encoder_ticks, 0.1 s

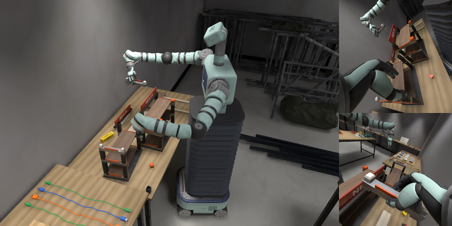R joints 71 36 -37 42 143 -118 -4, 551 -182 431, -41 15 -90, 33 94 0, 20, tips 14 24 104, 17 56 105, 4 57 105. L joints 39 70 -26 81 138 -97 -34, 469 372 394, 1 0 -100, -27 96 0, 43, tips 12 -11 105, 18 -68 106, 3 -67 105. Torso joints 392. Base. Camera 320 1450 1336, -1 -81 -59, -100 0 1
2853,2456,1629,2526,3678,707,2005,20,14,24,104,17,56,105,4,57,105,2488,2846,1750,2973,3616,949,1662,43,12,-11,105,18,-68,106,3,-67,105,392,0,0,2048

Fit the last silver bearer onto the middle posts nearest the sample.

2849,2463,1631,2536,3682,705,2009,5,16,39,99,17,45,102,4,54,104,2486,2850,1752,2985,3615,954,1669,44,12,-11,105,18,-68,106,3,-68,105,392,16,53,2071
